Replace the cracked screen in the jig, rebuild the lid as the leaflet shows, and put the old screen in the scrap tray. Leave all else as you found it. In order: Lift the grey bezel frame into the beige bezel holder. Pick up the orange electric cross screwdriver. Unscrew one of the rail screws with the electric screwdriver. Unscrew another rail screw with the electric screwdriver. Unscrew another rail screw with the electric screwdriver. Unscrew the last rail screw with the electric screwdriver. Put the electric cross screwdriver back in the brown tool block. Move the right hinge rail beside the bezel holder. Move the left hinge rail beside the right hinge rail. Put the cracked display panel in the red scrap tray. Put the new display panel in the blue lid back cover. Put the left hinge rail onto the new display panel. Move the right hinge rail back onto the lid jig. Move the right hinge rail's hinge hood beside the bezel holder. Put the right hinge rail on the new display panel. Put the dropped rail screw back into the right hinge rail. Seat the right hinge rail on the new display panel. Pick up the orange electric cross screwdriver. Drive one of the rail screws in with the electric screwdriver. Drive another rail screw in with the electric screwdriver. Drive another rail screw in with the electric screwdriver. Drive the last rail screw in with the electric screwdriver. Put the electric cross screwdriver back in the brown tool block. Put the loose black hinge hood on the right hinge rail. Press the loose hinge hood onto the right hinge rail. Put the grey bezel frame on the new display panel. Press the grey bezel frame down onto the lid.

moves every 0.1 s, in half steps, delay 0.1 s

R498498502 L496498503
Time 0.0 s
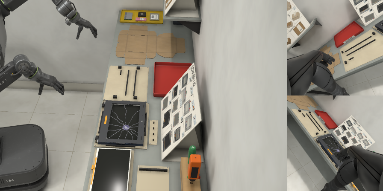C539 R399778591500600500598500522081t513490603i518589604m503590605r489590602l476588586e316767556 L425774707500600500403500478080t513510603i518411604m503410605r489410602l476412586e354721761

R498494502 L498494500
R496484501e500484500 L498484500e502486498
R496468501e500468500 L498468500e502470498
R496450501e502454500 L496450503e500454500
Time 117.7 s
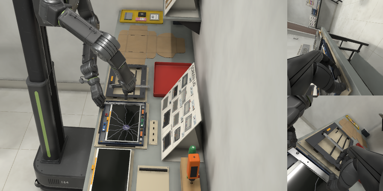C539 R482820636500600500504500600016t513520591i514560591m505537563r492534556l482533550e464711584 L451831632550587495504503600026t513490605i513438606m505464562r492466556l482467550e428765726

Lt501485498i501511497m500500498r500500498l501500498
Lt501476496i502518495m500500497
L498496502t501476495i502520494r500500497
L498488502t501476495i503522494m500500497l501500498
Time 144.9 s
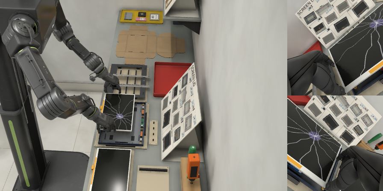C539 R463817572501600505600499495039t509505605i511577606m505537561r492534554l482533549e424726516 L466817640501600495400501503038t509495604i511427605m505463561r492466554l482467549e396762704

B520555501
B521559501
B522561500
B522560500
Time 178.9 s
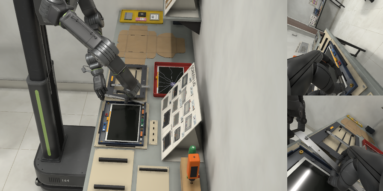C539 R482829636484599501504500600004t515528591i515551592m505537562r492534556l482533550e462722591 L452818633535593497503502600024t511489604i515442605m506462553r492464547l481465543e434763730

R498498500 Lt502489499
Li501511497
Lt501489499
L499498504
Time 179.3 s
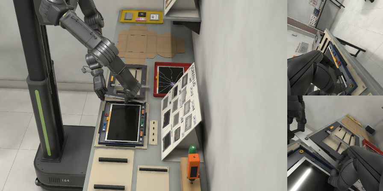C539 R482829636484599501504500600003t515528590i515551592m505537562r492534556l482533550e462722590 L452819633535593497503503600025t512490604i512441605m506462553r492464547l481465543e434763730

R499498506 L499498506
L499498506
hold
hold
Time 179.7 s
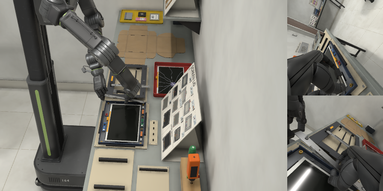C539 R482829636484599501504500600003t515528590i515551592m505537562r492534556l482533550e462722591 L453818633535593496503503600025t512490605i512441605m506462553r492464547l481465543e434763731

hold
R500500498498500500500 L500500498
R501502494 L499502496498500502500
R501504494498500502500e494510501 L501504494
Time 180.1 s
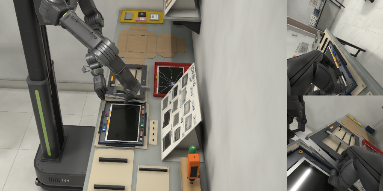C539 R482829636484599501504500600003t515528590i515551592m505537562r492534556l482533550e462722591 L453819633535593497503503600025t512490605i512441605m506462553r492464547l481465543e434763731

R499506496e492516500 L499506496
R500508498e490516500 L500506498
R498508500t500497500i500503500e492514500 L498508500t500488499
R498506500t499491501i499509500
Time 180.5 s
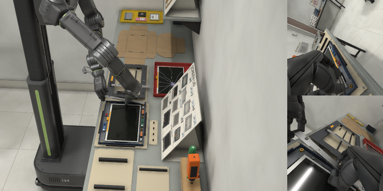C539 R482830635483599500504500600003t515528590i515551592m505537562r492534556l482533550e461724591 L453820632534594496503503600025t512490605i512441605m506462553r492464547l481465543e434763729

Ri499508500
hold
Rt500498500
hold
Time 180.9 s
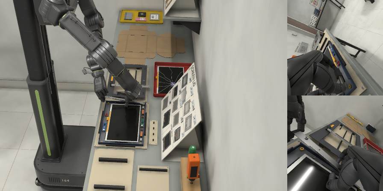C539 R482831635483599500504500600015t514520591i514559592m505537562r492534556l482533550e460725591 L453820632534594496503503600025t512490605i512441605m506462553r492464547l481465543e434763729

R498498500
R498486500 L496506501499500496500
R498474500e497484482 L494512501500500492500t499488499
R498462502e498474478 L492518501500500490500
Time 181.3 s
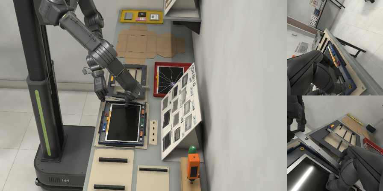C539 R482831635483599500504500600016t514520591i514559592m505537562r492534556l482533550e460724590 L453821632535594496503503600025t512490605i512441605m506462553r492464547l481465543e434763729

R496458503e496474476 L493520503500500488500
R496458503e498472478 L493522503498500488500
R496462503e496476480 L494524503500500488500
R498474502 L494524501499500486500
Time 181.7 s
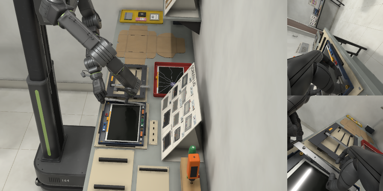C539 R482824635483599500504501600016t514520591i514559592m505537562r492534556l482533550e460720586 L452824632541591496503503600025t511490605i512441605m506462553r492464547l481465543e430764728

L494524501499500486500
L492522501499502486500
L493518503498502490500
L494514503499500492500
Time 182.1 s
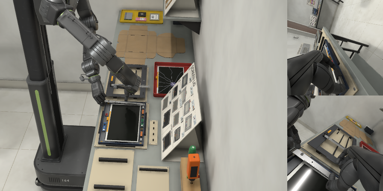C539 R482821635483599500504500600016t514520591i514559592m505537562r492534556l482533550e460717585 L452828632548588496504503600025t511490605i512441605m506462553r492464547l481465543e426765727

L496512503499500494500
hold
Lt500491499i501508498
L498500502500500498500t500497500i500503500
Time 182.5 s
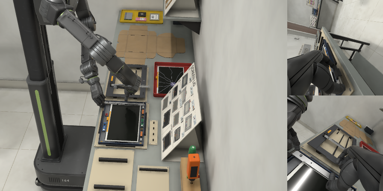C539 R482821635483599500504500600016t514520591i514559592m505537562r492534556l482533550e460717585 L451831632551586495504504600025t511490605i512441605m506462553r492464547l481465543e423765726

Lt500501500i500499500
Lt500501500i500499500
Lt500502500i500498500
Lt500502500i500498500
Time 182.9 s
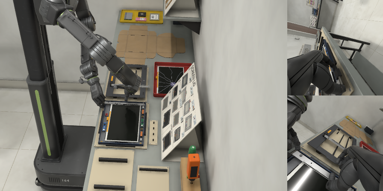C539 R482821635483599500504500600016t514520591i514559592m505537562r492534556l482533550e460718585 L451831632552585495504504600028t511492605i512439605m506462553r492464547l481465543e423765726

Lt500505500i500493500m500500501r500501501l500501501
Lt501504500i500490500m500501505l500500502
Lt501501500r500502505l500501503
Lt501498500m499500505r500501504l501502504
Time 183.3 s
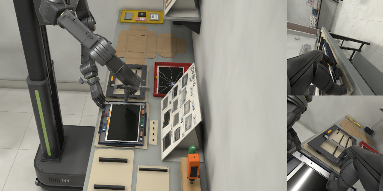C539 R482821635483599500504500600016t514520591i514559592m505537562r492534556l482533550e460718585 L451831632552585495504504600036t511496605i512431606m506463556r492465548l481465544e423765726

L498496500t501497500m499500505l501502504
L498484500t501498500r500500502l500500503
L498470502m500500503l500500502
L498458502r500500502
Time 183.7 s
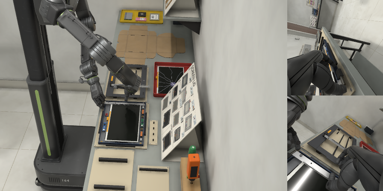C539 R482821635483599500504500600016t514520591i514559592m505537562r492534556l482533550e460718585 L451829632552585495504503600035t512493605i512429605m505463561r492466552l482467548e423765726

L498454502
L498454500r500500502l501500501
L498458502
L498472502r500500502
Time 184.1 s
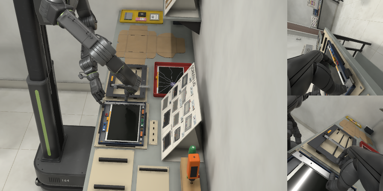C539 R482821635483599500504500600016t514520591i514559592m505537562r492534556l482533550e460718585 L451822632552585495504504600034t512493605i512429605m505463562r492466554l482467549e425765729

hold
hold
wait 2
Rt500498503i499503505
Rt500490510i498512511
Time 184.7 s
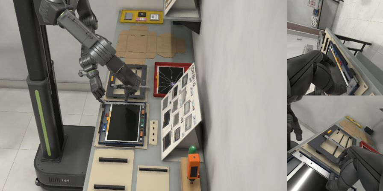C539 R482821635483599500504500600016t514520591i514559592m505537562r492534556l482533550e460718585 L451820632552585495504504600034t512493605i512429605m505463562r492466556l482467550e425765730

Rt501479513i498523512
Rt501474509i500523507
Rt500480503i501517501
Rt498490500
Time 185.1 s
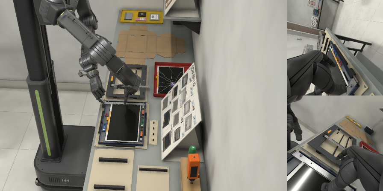C539 R482821635483599500504500600051t515497604i512584604m505537562r492534556l482533550e460718585 L451820632552585495504504600034t512493605i512429605m505463562r492466556l482467550e425765730

Rt498495499
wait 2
Li500499500
Lt500504500i500494500
Lt500510500i500488500
Lt500515499i500485499
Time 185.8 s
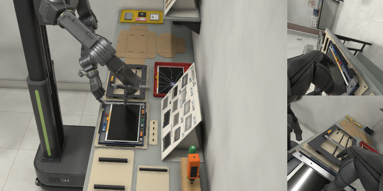C539 R482821635483599500504500600061t513489603i513589604m505537562r492534556l482533550e460718585 L451820632552585495504504600036t512494605i512427606m505463562r492466556l482467550e425765730

Lt501514498i501488498
hold
Lt500504499
hold
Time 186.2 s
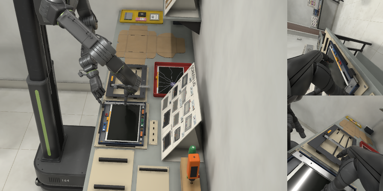C539 R482821635483599500504500600061t513489603i513589604m505537562r492534556l482533550e460718585 L451820632552585495504504600059t513509603i513411604m505463562r492466556l482467550e425765730

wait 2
R493492497 L501496528
R488486492 L505494556
R485482487e485490476 L507494592
R483480487500500498500e481490473 L509492614
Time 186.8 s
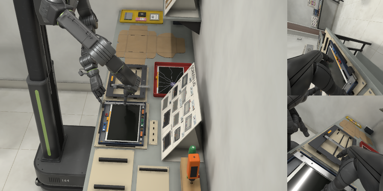C539 R482820634483599500504500600061t513489603i513589604m505537562r492534556l482533550e459717584 L452819635552585495504504600061t512511603i513411604m505463562r492466556l482467550e425765734

R475480484499500492500 L510492628
R463482487499500484500 L511490632e511472624
R449488491499500474500 L515492634500500502500
R443494499499500464500 L522492628501500506500
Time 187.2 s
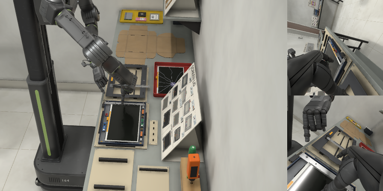C539 R478817631487599500504501600061t513489603i513589604m505537562r492534556l482533550e455714578 L453818655552585495504504600061t512511603i513411604m505463562r492466556l482467550e426763753

R436496504498500458500 L547492607503500516500
R434498506499500453500t500503501i500498501 L572494578505500528500
R432498507499500453500t500501500i500500501 L592494544505500538500
R435500510499498453500t500503501i500498501e434524466 L599496518506500544500
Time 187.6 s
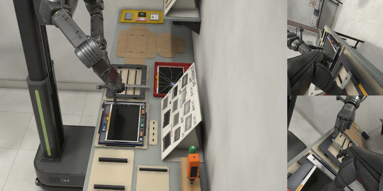C539 R467817631514599499504501600060t513490603i513588604m505537562r492534556l482533550e446712569 L461817675543590496504503600061t512511603i513411604m505463562r492466556l482467550e438752770

R434500519499498453500t500500501i500499500e428540473 L602496503505500548500
R437502534499500453500t500504501i500498501e427552481 L601496495505500548500t500492502i500503501
R449500565500500459500t500507502i500497501l500500499e452564503 L600498491505500546500i499505501
R465500596500498467500t500513503i500492502m500500498r500500498l500500498e492572532 L597504486504498542500t500492500i499507501
